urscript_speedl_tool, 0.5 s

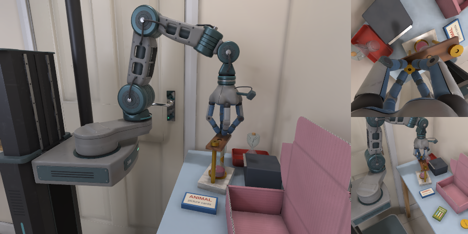R 173 230 697, 0 100 0, -99 0 10, 21, tips 0 -20 157, 21 0 157, 0 19 158, -19 0 157. Base. Camera 406, 0 26 97, 100 0 0

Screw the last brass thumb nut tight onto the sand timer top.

speedl(in_tool([0.000, 0.000, 0.000, 0.00, 0.00, 0.00]), a=5)
rq_move(214)
set_thumb([0.000, -0.025, 0.008])
set_index([0.033, -0.002, 0.012])
set_middle([0.000, 0.041, 0.017])
set_ring([-0.035, -0.002, 0.014])
set_base([0.000, 0.000, 0.000])
